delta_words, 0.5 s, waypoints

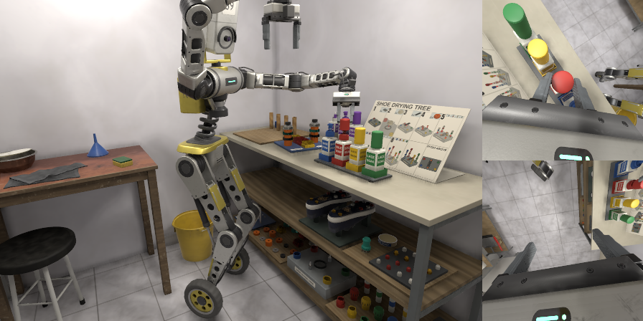R 137 -60 1073, 0 100 0, 85 0 53, 110. L 435 238 1303, -17 85 -50, -95 0 31, 40. Base. Camera 1231, -1 30 96, 100 4 0

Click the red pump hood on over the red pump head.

R right 0 L down 38 tipaway 0 close 40 B500500501
